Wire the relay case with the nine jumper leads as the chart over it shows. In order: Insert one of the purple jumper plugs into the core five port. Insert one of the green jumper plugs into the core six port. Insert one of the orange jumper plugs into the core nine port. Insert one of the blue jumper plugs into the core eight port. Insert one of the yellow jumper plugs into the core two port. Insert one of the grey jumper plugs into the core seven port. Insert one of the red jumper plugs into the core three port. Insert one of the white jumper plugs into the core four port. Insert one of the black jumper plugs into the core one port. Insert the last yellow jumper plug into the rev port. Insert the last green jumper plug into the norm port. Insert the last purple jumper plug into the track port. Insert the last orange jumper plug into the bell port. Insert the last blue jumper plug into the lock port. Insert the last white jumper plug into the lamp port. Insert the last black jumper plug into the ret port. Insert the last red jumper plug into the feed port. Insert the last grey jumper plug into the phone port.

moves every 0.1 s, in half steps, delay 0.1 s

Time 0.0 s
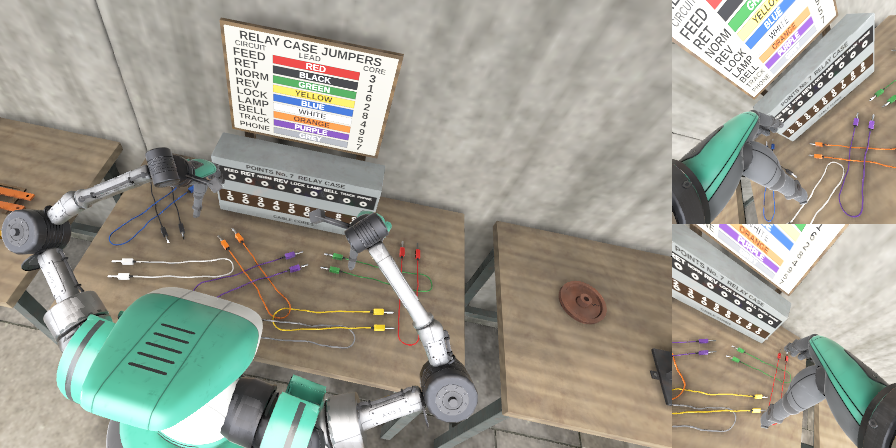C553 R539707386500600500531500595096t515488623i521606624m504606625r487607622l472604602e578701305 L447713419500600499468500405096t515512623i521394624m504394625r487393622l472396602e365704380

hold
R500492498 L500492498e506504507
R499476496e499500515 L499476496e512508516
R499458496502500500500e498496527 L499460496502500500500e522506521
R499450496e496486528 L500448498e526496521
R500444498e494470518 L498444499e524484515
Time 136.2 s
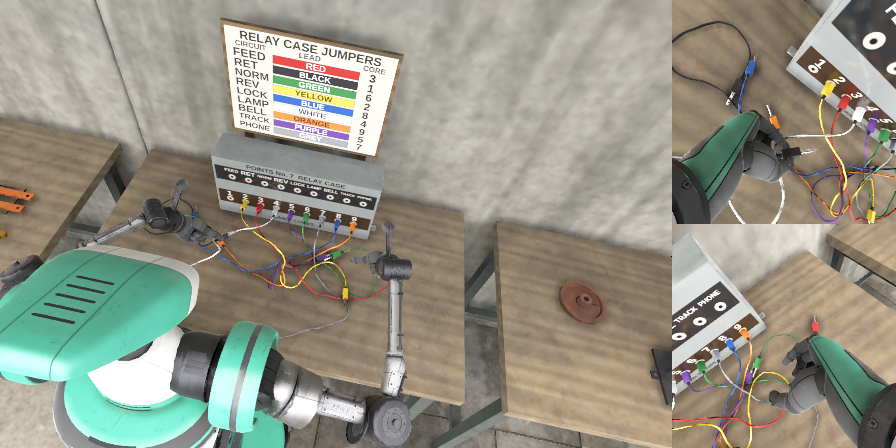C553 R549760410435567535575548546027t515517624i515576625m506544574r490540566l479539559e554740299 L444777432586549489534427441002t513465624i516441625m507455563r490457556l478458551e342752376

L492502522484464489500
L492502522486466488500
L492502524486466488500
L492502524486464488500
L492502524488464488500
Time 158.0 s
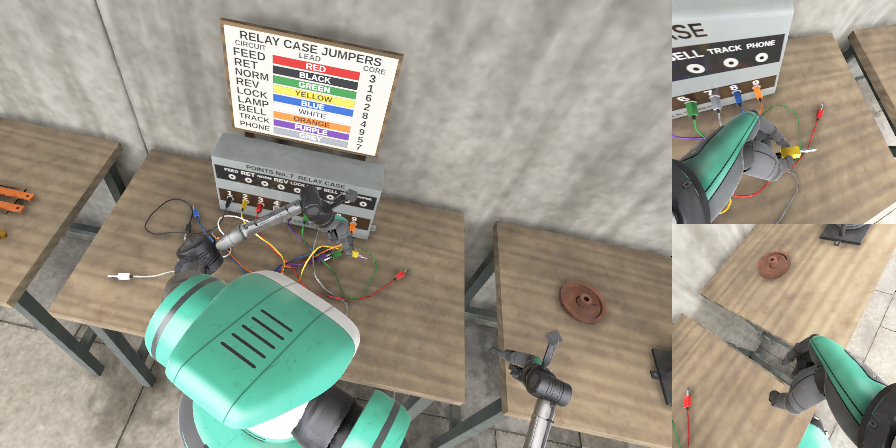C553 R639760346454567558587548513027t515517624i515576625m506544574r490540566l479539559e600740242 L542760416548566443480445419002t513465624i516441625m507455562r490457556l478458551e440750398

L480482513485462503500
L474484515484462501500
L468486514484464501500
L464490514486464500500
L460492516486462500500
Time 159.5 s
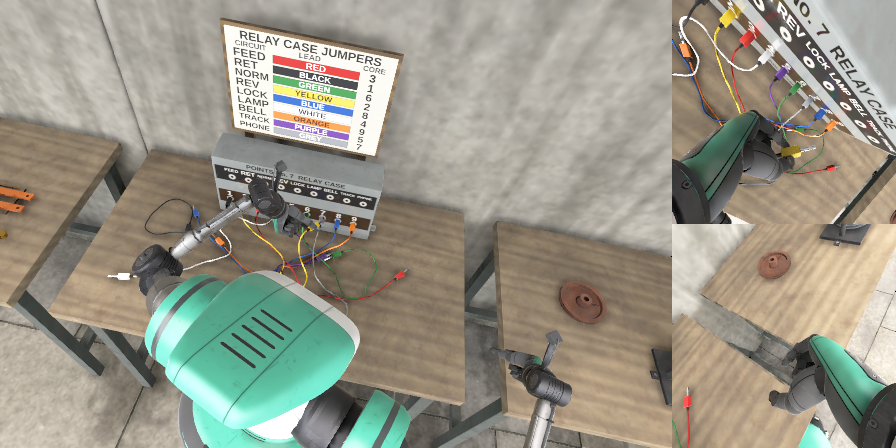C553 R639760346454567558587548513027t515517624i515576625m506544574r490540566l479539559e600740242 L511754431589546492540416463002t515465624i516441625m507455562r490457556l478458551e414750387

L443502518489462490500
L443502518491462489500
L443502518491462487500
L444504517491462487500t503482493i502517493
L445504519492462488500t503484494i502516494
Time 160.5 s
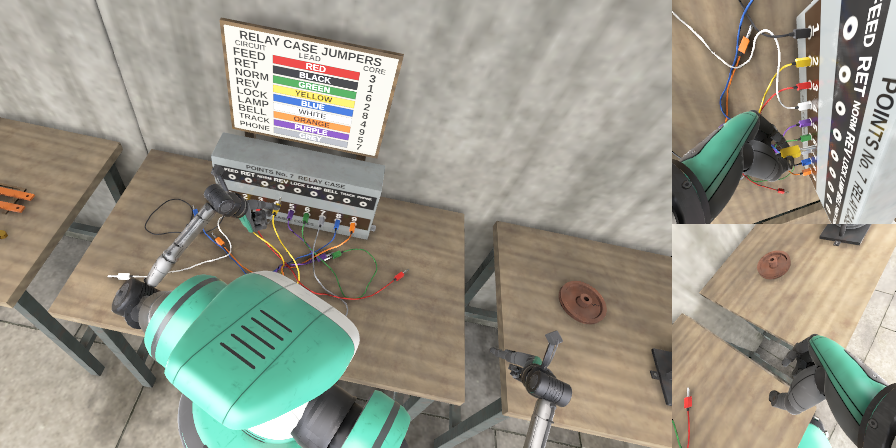C553 R639760346454567558587548513027t515517624i515576625m506544574r490540566l479539559e600740242 L484755446585529544533405500002t514465624i516441625m507455562r490457556l478458551e407759369

L504502517
hold
hold
L500500500
hold
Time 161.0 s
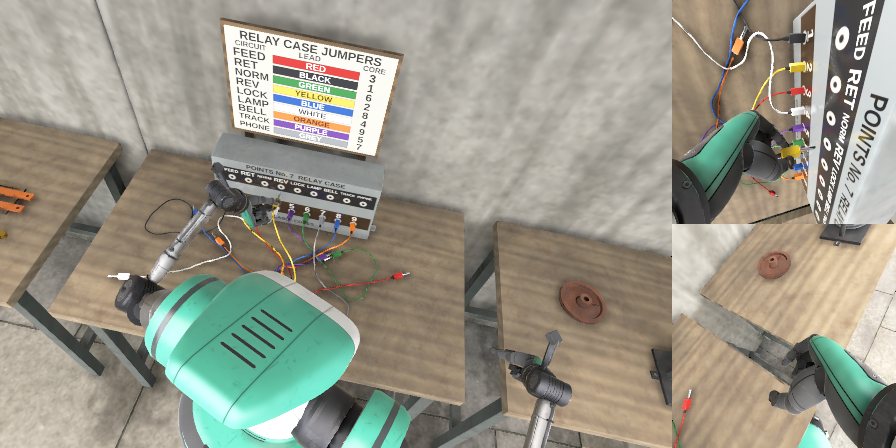C553 R639760346454567558587548513027t515517624i515576625m506544574r490540566l479539559e600740242 L484756449585529545532405501002t514465624i516441625m507455562r490457556l478458551e407759370

hold
hold
L499498506502500499500
L498498511504498499500
L499498513t502483495
L499498510
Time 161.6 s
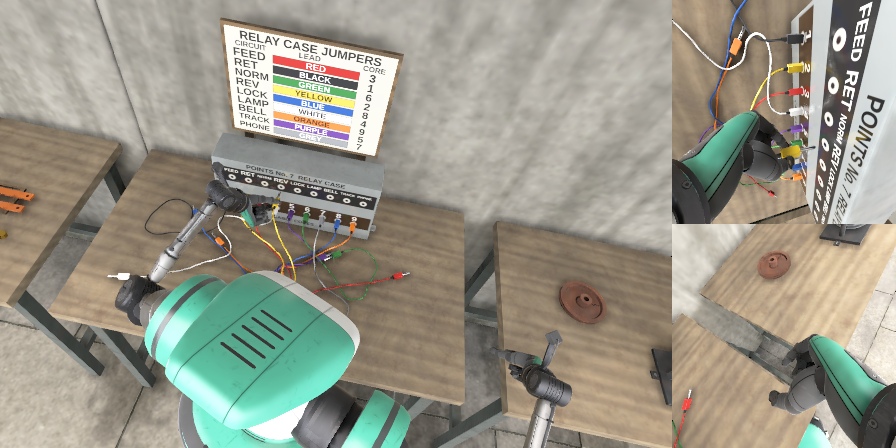C553 R639760346454567558587548513027t515517624i515576625m506544574r490540566l479539559e600740242 L484756451585528545532405500002t514465624i516441625m507455562r490457556l478458551e407759370

L500498507502500499500
hold
hold
hold
hold
L502498511
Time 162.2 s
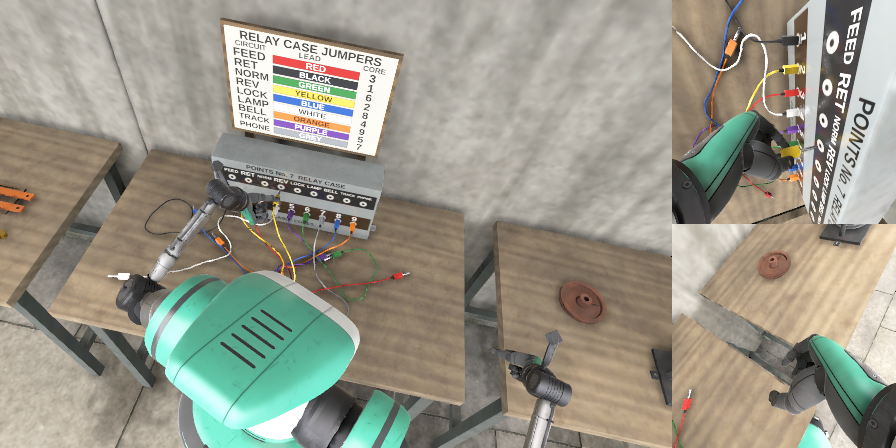C553 R639760346454567558587548513027t515517624i515576625m506544574r490540566l479539559e600740242 L484756452584527546531405498002t514465625i516441625m507455562r490457556l478458551e408759371

L504498521498500501500e500486522
L505496526
L505498526
L505498523
L504498521
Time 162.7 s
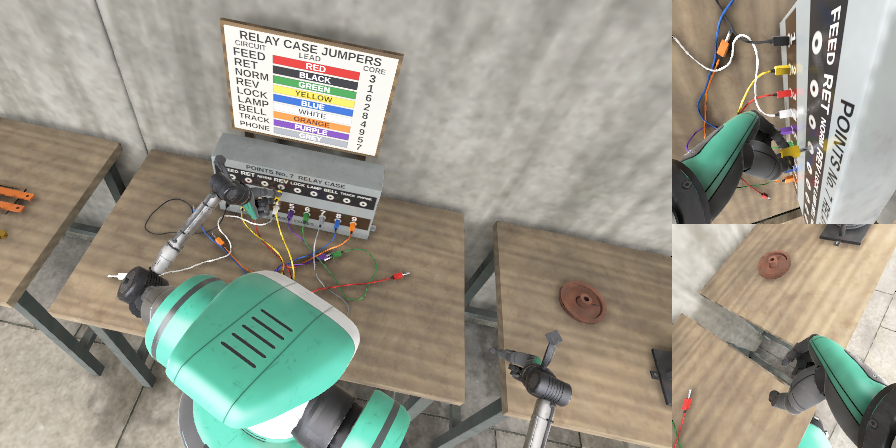C553 R639760346454567558587548513027t515517624i515576625m506544574r490540566l479539559e600741242 L485756457584528546532405499002t513465625i516441625m507455562r490457556l478458551e408756375

L503498515t504482493i503518493
Lt504479492i504521492
L502500506t504475490i504524490
Lt505473488i505527487
Lt505470486i503531484
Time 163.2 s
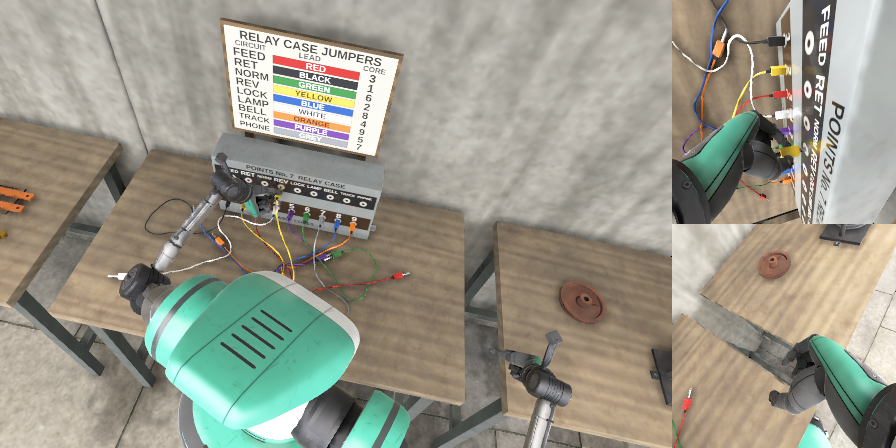C553 R639760346454567558587548513027t515517624i515576625m506544574r490540566l479539559e600740242 L485756459584529546532405500001t513464624i519440626m507455562r490457556l478458551e409756377

Lt504476490i501526488
L502498506t502492498i502509498
Lt501501500i501500500
Lt500502500i500499500
L501498497t501502500i500499499
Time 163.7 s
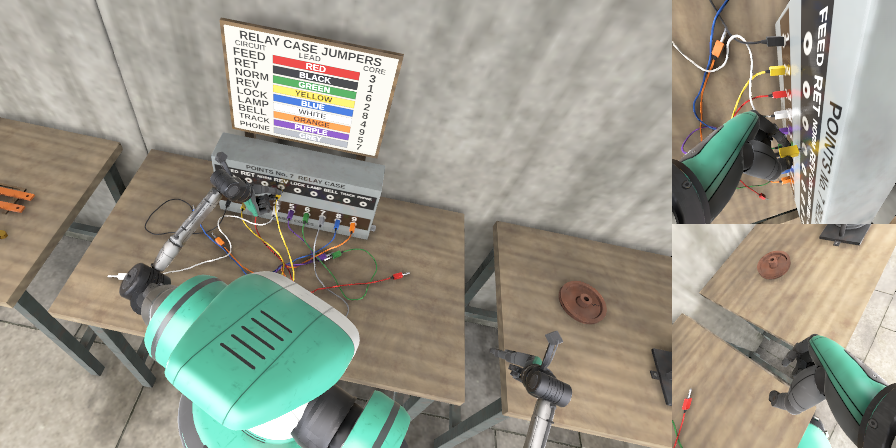C553 R639760346454567558587548513027t515517624i515576625m506544574r490540566l479539559e600740242 L485755460584528546532405499003t512465624i518438626m507455562r490457556l478458551e409756377

L491496472t501502500i501498500
L483492449t501506500i500496500m500501502r500501501l500501501
L489484457t501505500i499496500m500501506r500501502l501502504
L501478483t501504500i497498499m500500507r500502506
L507482507t501502500i497500499m500499507r500501504l501502505
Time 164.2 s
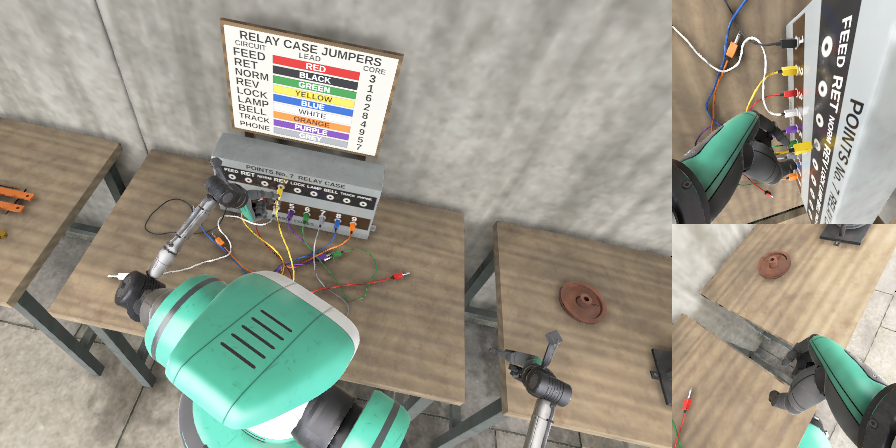C553 R639760346454567558587548513027t515517624i515576625m506544574r490540566l479539559e600740242 L484753453584528546532405499011t514471624i518434626m507456566r490458557l478459553e407757373

L506492517m499500506r500502506l500500503
L505494523t501500500m499500502r500501505l500500503
L505494523i499501500m500500502
L507492529m500500502
L510494537502498499500m500500502r500500501l501500501
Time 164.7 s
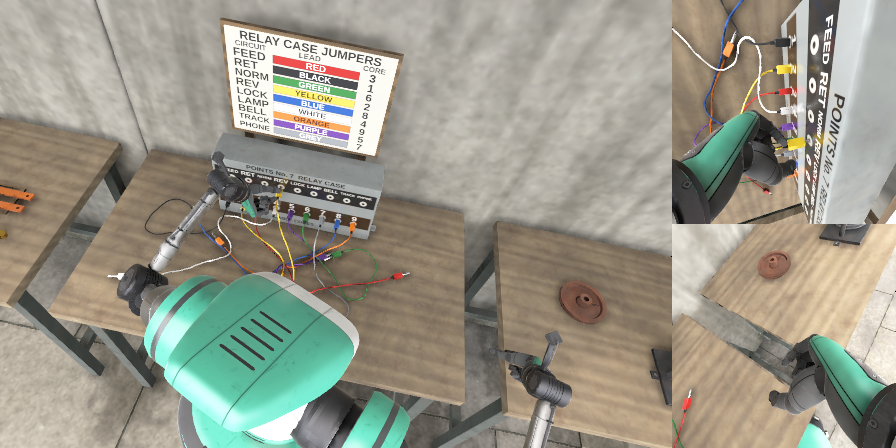C553 R639759345454567558587548513027t515517624i515576625m506544574r490540566l479539559e600740242 L485751455584529545532405500013t515472624i514432625m506456572r490460565l478460558e408755377

L508496535i501505500m500501501
L506500524i501507499
Li501508499l500501501
Li501509499
L504500514t500504500i501505499
